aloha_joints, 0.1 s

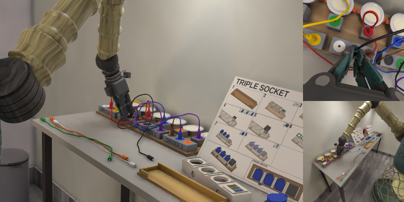R joints 131 8 18 97 -67 -36 94, 861 -191 907, 33 -24 -91, -57 -82 1, 12. Torso joints 601. Camera -924 -935 1422, 91 33 -24, 35 -94 4
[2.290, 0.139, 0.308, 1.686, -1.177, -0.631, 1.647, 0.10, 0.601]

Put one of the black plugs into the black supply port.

[2.278, 0.133, 0.299, 1.683, -1.182, -0.617, 1.656, 0.00, 0.601]
